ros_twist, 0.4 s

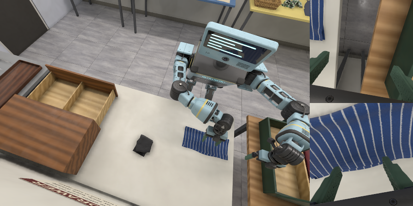R 591 74 71, 25 0 -97, 1 100 1, 72. L 640 329 126, 1 -1 -100, 5 100 -1, 110. Base. Camera 953 -218 969, -49 -12 -86, -31 95 5

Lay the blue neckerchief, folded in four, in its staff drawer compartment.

right_twist: {linear: {x: -0.018, y: -0.018, z: -0.114}, angular: {x: 0.00, y: 0.00, z: 0.00}}
right_gripper: {position: 0.072}
left_twist: {linear: {x: 0.000, y: 0.000, z: 0.000}, angular: {x: 0.00, y: 0.00, z: 0.00}}
left_gripper: {position: 0.110}
cmd_vel: {linear: {x: 0.000, y: 0.000}, angular: {z: 0.000}}
